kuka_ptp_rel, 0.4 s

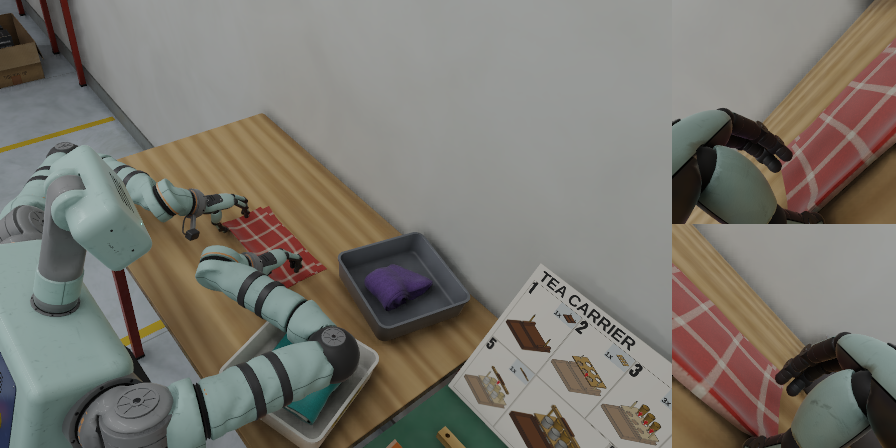R joints 103 38 -78 120 73 -126 147, 551 2 843, 37 -1 -93, 93 -3 37, 48, tips 13 10 104, 18 70 105, 3 70 105. L joints 61 73 -40 137 55 -94 103, 556 204 843, 37 -1 -93, -93 3 -37, 47, tips 13 -10 104, 17 -70 105, 3 -70 105. Torso joints 99. Base. Camera 48 -653 1784, 51 52 -68, 77 -63 10

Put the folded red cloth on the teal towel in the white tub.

R: PTP_REL {A1 0.50, A2 0.25, A3 0.50, A4 0.15, A5 0.87, A6 -0.26, A7 -0.14}
R: GRIP(52.4)
R: SET_thumb({thumb_x -1.0, thumb_y -1.2, thumb_z -0.1})
L: PTP_REL {A1 0.72, A2 0.30, A3 0.44, A4 -0.30, A5 1.15, A6 0.00, A7 -0.42}
L: GRIP(53.9)
L: SET_thumb({thumb_x -1.1, thumb_y 2.4, thumb_z 0.7})
